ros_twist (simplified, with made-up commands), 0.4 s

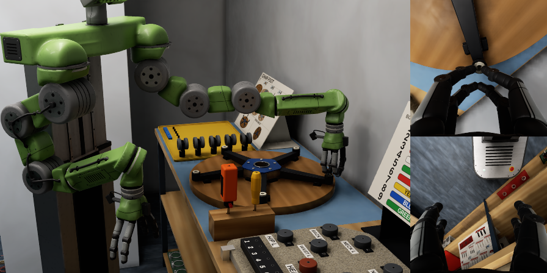R 267 -180 52, 0 0 -100, 0 100 0, 126, tips 18 -74 147, 18 74 147, -18 74 147, -18 -74 147. L 625 508 86, 5 -2 -100, 15 99 -1, 8, tips 18 12 146, 18 -12 146, -18 -6 146, -18 4 146. Base. Camera 1048 -1172 782, -46 83 -32, 87 49 -1

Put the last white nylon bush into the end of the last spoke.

right_twist: {linear: {x: 0.000, y: 0.000, z: 0.000}, angular: {x: 0.00, y: 0.00, z: 0.00}}
right_gripper: {position: 0.126}
right_thumb: {thumb_x: 0.000, thumb_y: 0.000, thumb_z: 0.000}
right_index: {index_x: 0.000, index_y: 0.000, index_z: 0.000}
right_middle: {middle_x: 0.000, middle_y: 0.000, middle_z: 0.000}
right_ring: {ring_x: 0.000, ring_y: 0.000, ring_z: 0.000}
left_twist: {linear: {x: 0.000, y: 0.000, z: 0.000}, angular: {x: 0.00, y: 0.00, z: 0.00}}
left_gripper: {position: 0.005}
left_thumb: {thumb_x: 0.000, thumb_y: 0.036, thumb_z: 0.011}
left_index: {index_x: 0.000, index_y: -0.045, index_z: 0.016}
left_middle: {middle_x: 0.000, middle_y: -0.055, middle_z: 0.019}
left_ring: {ring_x: 0.000, ring_y: 0.058, ring_z: 0.019}
cmd_vel: {linear: {x: 0.000, y: 0.000}, angular: {z: 0.000}}
